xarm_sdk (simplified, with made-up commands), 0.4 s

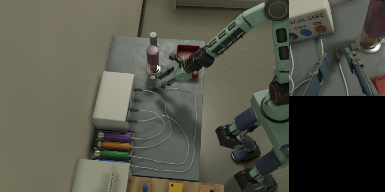R 475 -301 68, 61 -27 -74, -39 -92 1, 42. Camera 736 630 1612, -9 -49 -87, -96 29 -6
arm.set_servo_cartesian([474.9, -300.7, 67.9, 179.3, -41.9, -22.5])
arm.set_gripper_position(261)

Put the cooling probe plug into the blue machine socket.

arm.set_servo_cartesian([475.4, -300.0, 62.6, 179.3, -41.6, -22.5])
